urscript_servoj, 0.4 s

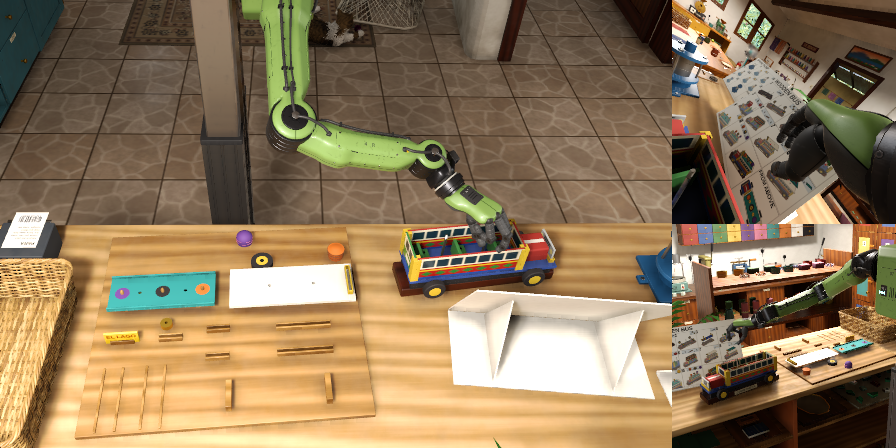R joints -10 61 90 -45 76, 482 -607 214, 30 -30 -90, 65 -63 43, 30, tips 15 24 124, 24 69 125, 7 69 125, -10 40 66. Torso joints 885. Base. Camera 61 -1476 1172, 8 69 -72, 100 -6 4
servoj([-0.1822, 1.0662, 1.5711, -0.7891, 1.3283])
rq_move(176)
set_thumb([0.015, 0.024, 0.124])
set_index([0.024, 0.069, 0.125])
set_middle([0.007, 0.069, 0.125])
set_ring([-0.010, 0.040, 0.066])
set_torso([0.885])
set_base([0.000, 0.000, 0.0000])

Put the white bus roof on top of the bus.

servoj([-0.5751, 1.3856, 1.5098, -0.2357, 1.5664])
set_thumb([0.015, 0.025, 0.124])
set_ring([-0.010, 0.041, 0.066])
set_base([0.000, 0.000, -0.0001])
